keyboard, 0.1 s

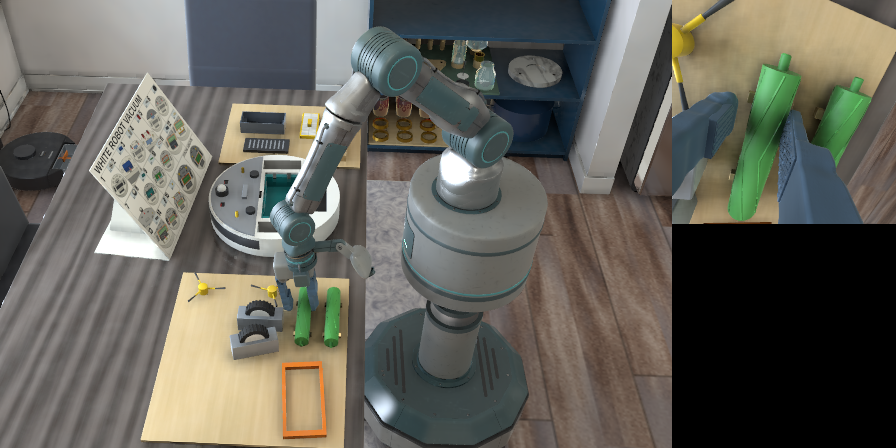R -35 1313 1177, 15 99 0, 99 -15 -3, 41. Base. Camera 2103, 1 67 74, 100 -2 0

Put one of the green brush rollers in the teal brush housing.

> x23
